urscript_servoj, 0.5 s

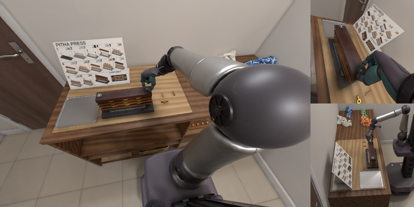R joints -16 2 -19 109 43 54 -64, 453 107 165, -10 15 -98, 72 69 3, 11, tips 14 28 124, 15 65 125, 7 43 69, -10 41 60, -21 40 55. Torso joints 541. Base. Camera 15 141 599, 60 -11 -79, -17 -98 0
servoj([-0.2800, 0.0398, -0.3251, 1.8937, 0.7520, 0.9511, -1.1162])
rq_move(226)
set_thumb([0.014, 0.028, 0.124])
set_index([0.015, 0.065, 0.125])
set_middle([0.007, 0.043, 0.069])
set_ring([-0.010, 0.041, 0.060])
set_little([-0.021, 0.040, 0.055])
set_torso([0.541])
set_base([0.000, 0.000, 0.0000])

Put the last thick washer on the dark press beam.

servoj([-0.2795, 0.0406, -0.3252, 1.8949, 0.7534, 0.9500, -1.1182])
rq_move(208)
set_thumb([0.014, 0.024, 0.124])
set_index([0.015, 0.070, 0.126])
set_ring([-0.011, 0.041, 0.060])
